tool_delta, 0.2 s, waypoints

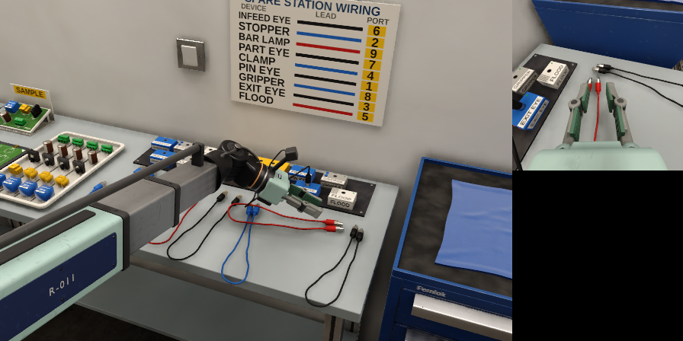R 142 682 972, 87 50 -4, -5 0 -100, 29. Base. Camera 753, 1 52 86, 100 -1 0

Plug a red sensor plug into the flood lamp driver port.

R490500506
